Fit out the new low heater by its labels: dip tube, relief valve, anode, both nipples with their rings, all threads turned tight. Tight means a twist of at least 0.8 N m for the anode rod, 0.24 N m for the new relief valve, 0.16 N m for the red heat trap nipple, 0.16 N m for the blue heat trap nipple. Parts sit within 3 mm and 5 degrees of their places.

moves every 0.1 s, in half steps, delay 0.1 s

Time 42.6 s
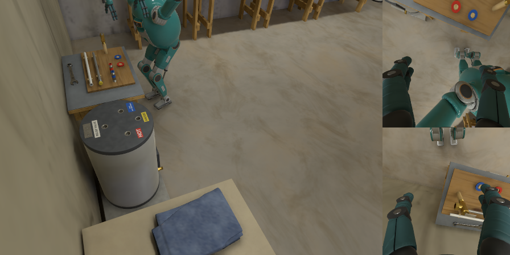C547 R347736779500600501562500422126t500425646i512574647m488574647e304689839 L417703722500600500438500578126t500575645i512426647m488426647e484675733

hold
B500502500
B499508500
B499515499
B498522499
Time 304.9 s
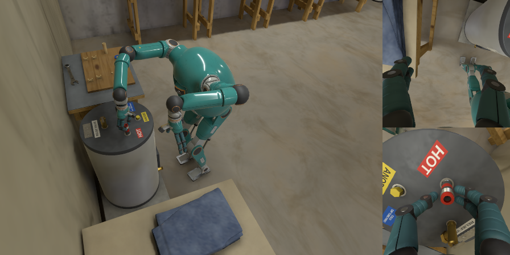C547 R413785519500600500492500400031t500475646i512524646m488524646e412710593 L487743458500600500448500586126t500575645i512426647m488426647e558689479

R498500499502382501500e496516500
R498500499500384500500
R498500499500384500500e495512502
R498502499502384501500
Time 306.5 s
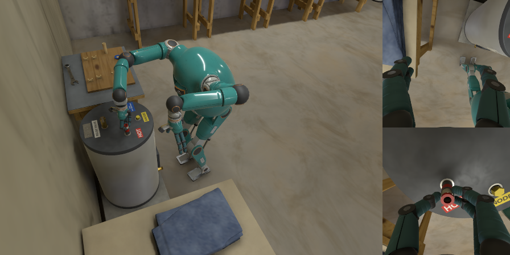C547 R413785518500600500516500599020t500481646i512518647m488518647e410719593 L487743458500600500448500586126t500575645i512426647m488426647e558689479

Rt500518491i500487494m500486494
R498500499500526500500t500529484i500480490m500478490
R497500501500574500500t500524488i500483493m500482493
R497498501498606499500t500519491i500488495m500486494e499490502
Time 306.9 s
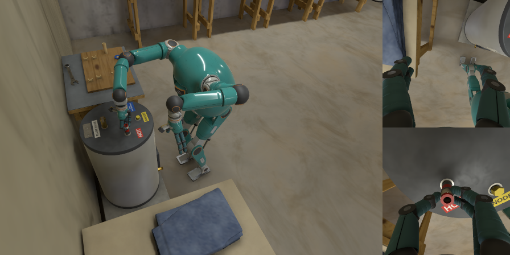C547 R412785518500600500531500595015t500484644i512516645m488517646e410719593 L487743458500600500448500586126t500575645i512426647m488426647e558689479

R497498501498616499500t500518492
R499498502500616500500t500521490i500485494m500483493
R499498502500616500500t500520490i500486494m500484493e502488501
R499498502500616500500t500518492i500487495m500486495
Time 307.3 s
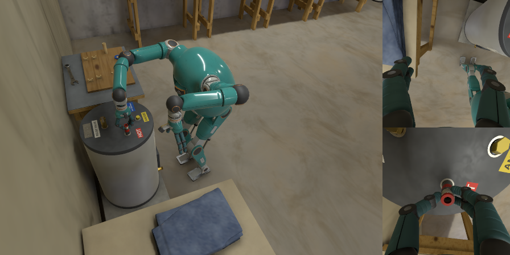C547 R412785519500600500593500538016t500484644i512516645m488517646e410717593 L487743458500600500448500586126t500575645i512426647m488426647e558689480

R499498502500616500500e504484501
R499498502500616500500
R500498500500618500500t500519491i500486494m500484494
R500498500498616499500e504482501
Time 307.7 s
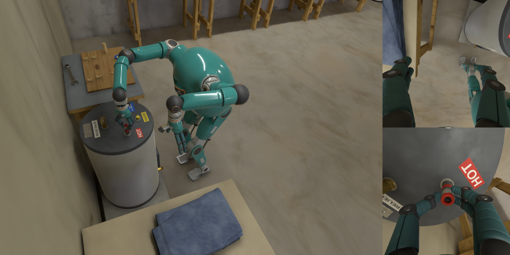C547 R412785519500600501582500443016t500484644i512516646m488517646e411715593 L487743458500600500448500586126t500575645i512426647m488426647e558689480

R500498500497616501500t500522489i500483493m500482492
R500498500500616500500t500525487i500481492m500480491
R500498500500618500500t500526486i500480491m500479490e506488496
R498498499500616500500m500479491e509480495
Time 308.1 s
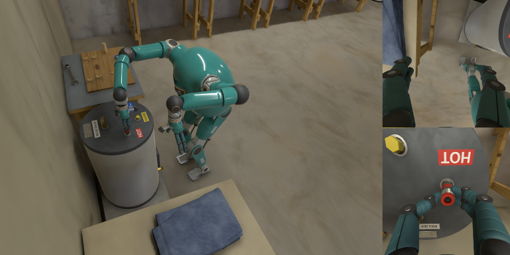C547 R413786519500600500519500402015t500484644i512516645m488517646e412712593 L487743458500600500448500586126t500575645i512426647m488426647e558688480

R499498497498616499500
R499498497498616499500
R498498499500616500500e512482492
R499498497500616500500
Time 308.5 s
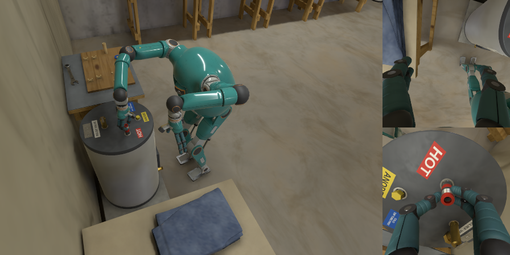C547 R413786519500600500429500430015t500484644i512516645m488517645e414708591 L487743458500600500448500586126t500575645i512426647m488426647e558688480

R499498497500616500500e513482494
R496498499498616499500
R496498499500618500500e515480495
R496498499500618500500
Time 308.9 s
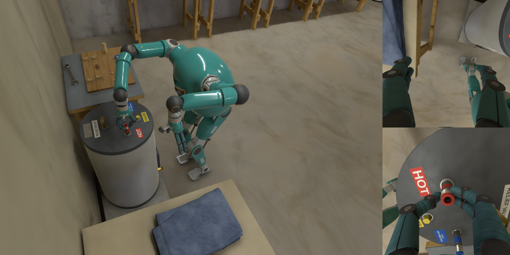C547 R413786519500600500401500511015t500484644i512516645m488517645e417705590 L487743458500600500448500586126t500575645i512426647m488426647e558689479

R496498499500614500500
R496498499500614500500e517480494
R496498499500618500500
R497498501500590500500t500514494i500490496m500489496
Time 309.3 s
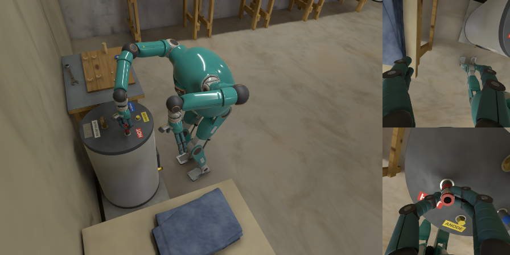C547 R413786518500600500436500577015t500484644i512516645m488517645e420701588 L487743458500600500448500586126t500575645i512426647m488426647e558688480

R497498501500542500500t500499500i500499500m500499500
R497498501500512500500t500499500i500501500m500501500
R500498500t500498500i500503500m500503500
Rt500498500i500504500m500504500
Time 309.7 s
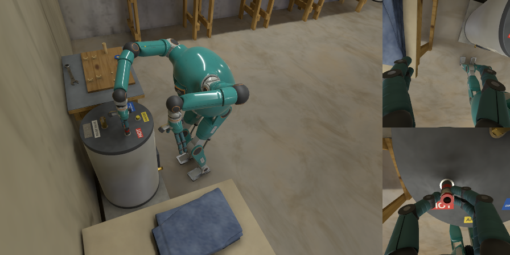C547 R413786518500600500462500593020t500481644i512517646m488519646e421701588 L487743458500600500448500586126t500575645i512426647m488426647e558688480

hold
hold
Rt500498500i500502500
Rt500497500i500503500m500502500
Rt500497501i500503501
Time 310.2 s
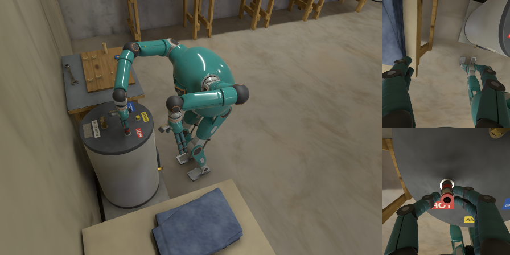C547 R413785518500600500462500593026t500478645i512521646m488522646e421700588 L487743458500600500448500586126t500575645i512426647m488426647e558688480

R500500500500474500500t500497501
R502500501500428500500e491508505
R501500503500396500500
R501500503499388502500e484514507
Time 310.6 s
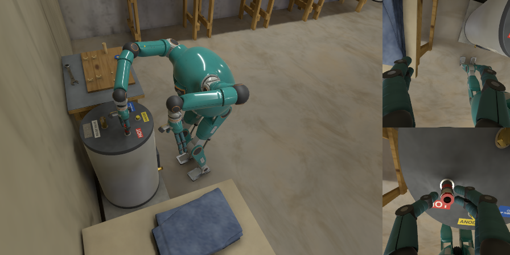C547 R413786519501600500424500565031t500475645i512524647m488523646e419703589 L487743458500600500448500586126t500575645i512426647m488426647e558689479

R499500502499388502500
R499500502502388501500e490514504
R499500502502388501500
R499500502500384500500
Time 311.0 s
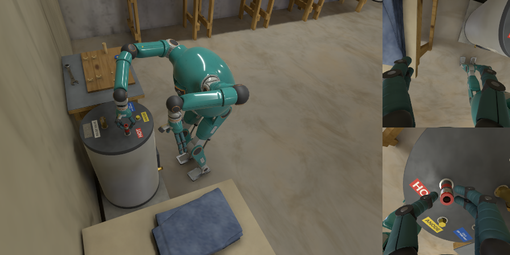C547 R413785519500600500401500485031t500475645i512524647m488523646e416705590 L487743458500600500448500586126t500575645i512426647m488426647e558688480

R499502502500386500500e490514504
R499500502500386500500
R500500500500386500500
R497500501502386501500e492514503
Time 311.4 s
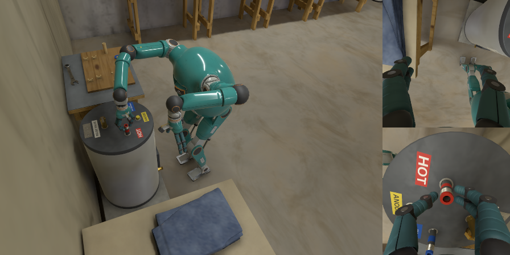C547 R413785519500600500439500421031t500475645i512524647m488523646e413709592 L487743458500600500448500586126t500575645i512426647m488426647e558688479

R497500501501388503500
R498500499499386502500
R498500499500388500500e492516503
R498500499502388501500
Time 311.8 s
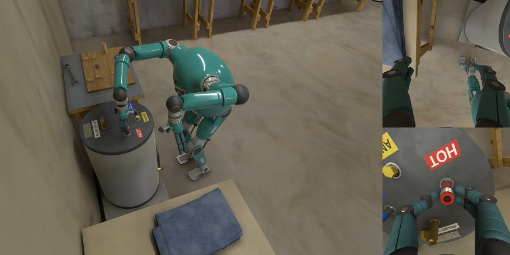C547 R412786519500600500530500405031t500475645i512524647m488523646e412713593 L487743458500600500448500586126t500575645i512426647m488426647e558689479

R498500499502386501500e497512503
R498500499500386500500
R498500499500386500500t500508500i500491500m500493501e497508503
R500502500502386501500t500503499i500498499m500499500
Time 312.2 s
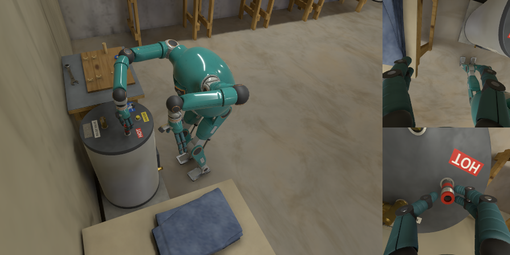C547 R412786519500600500592500460029t500476646i512522647m488522646e411715593 L487743458500600500448500586126t500575645i512426647m488426647e558689479

R501500498501412503500t500513496i500490497m500491498
R500500500500458500500t500505500i500500499m500495500
Rt500503501i500501500m500501500
Rt500507498i500493498m500494498
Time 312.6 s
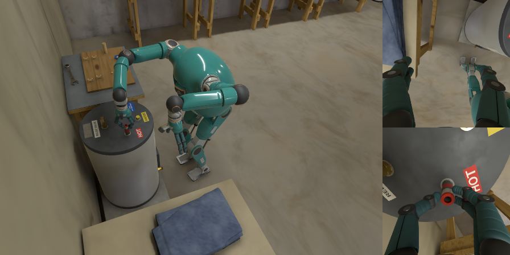C547 R412785519500600500600500500019t500483645i512519646m488519647e410717593 L487743458500600500448500586126t500575645i512426647m488426647e558689479

R500500500t500516492i500485495m500486494
R500500500500526500500t500511495i500489497m500489496
R500500500500570500500t500513494i500488496m500488496e504486500
R502500501500598500500t500516492i500487495m500486495
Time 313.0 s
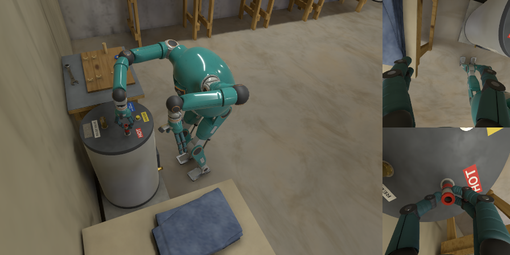C547 R412786519500600500597500476017t500484644i512518646m488518646e411716593 L487743458500600500448500586126t500575645i512426647m488426647e558689479

R502500501500606500500t500519491i500484494m500484494
R500500500498608499500t500519490m500484494e503488499
R500500500498608499500t500521489i500482493m500482493
R500498500500610500500t500524487i500480492m500480492e507482498
